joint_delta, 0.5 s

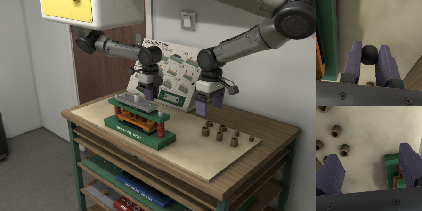R joints 62 63 -119 131 40 -62 -6, 252 -284 180, 0 0 -100, -100 0 0, 80. L joints 33 24 -85 109 35 -89 -7, 293 36 126, 1 0 -100, 100 0 1, 23. Torso joints 590. Base. Camera -620 -875 635, 66 64 -39, 69 -73 -1

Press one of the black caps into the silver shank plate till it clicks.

R499499500499498501501500 L475363461590474326648490 T501 B500500500
